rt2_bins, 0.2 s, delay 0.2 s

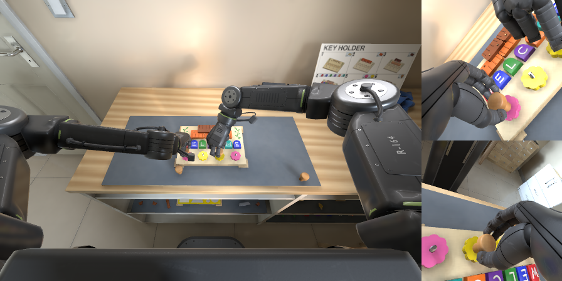R 444 -32 67, 0 0 -100, -82 57 0, 23, tips 12 20 105, 20 56 105, 5 56 105, -9 34 56, -18 33 50. L 444 96 67, 0 1 -100, -98 22 0, 24, tips 13 -22 105, 20 -60 106, 5 -56 106, -8 -34 55, -18 -33 50. Base. Head 0 54. Camera 128 1 570, 59 0 -81, 0 -100 0

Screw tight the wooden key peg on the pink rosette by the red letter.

0 128 127 128 128 128 69 235 129 135 126 128 125 127 128 125 127 128 128 126 129 128 126 128 128 128 128 127 70 236 128 126 128 128 129 128 128 129 127 128 128 127 128 128 128 128 128 128 128 128
